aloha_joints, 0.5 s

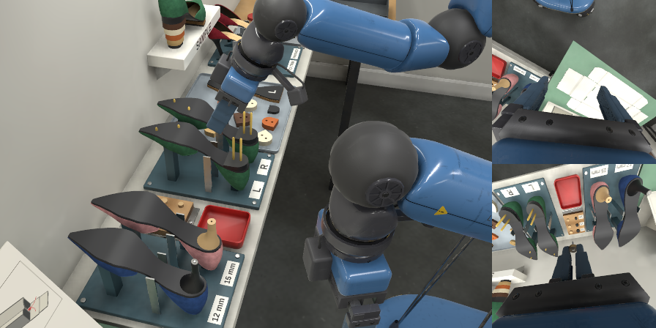R joints -8 20 91 -12 -89 28, 630 -187 270, 39 -16 -91, 38 93 0, 13. L joints -4 18 96 0 -114 4, 530 184 262, 0 0 -100, 0 100 0, 94. Torso joints 831. Camera 690 477 761, -12 -74 -66, -99 15 1
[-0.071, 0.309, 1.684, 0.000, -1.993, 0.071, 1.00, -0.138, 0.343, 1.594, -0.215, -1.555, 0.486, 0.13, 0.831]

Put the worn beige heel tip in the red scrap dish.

[-0.072, 0.313, 1.692, 0.000, -2.006, 0.072, 1.00, -0.138, 0.346, 1.601, -0.215, -1.565, 0.483, 0.00, 0.797]
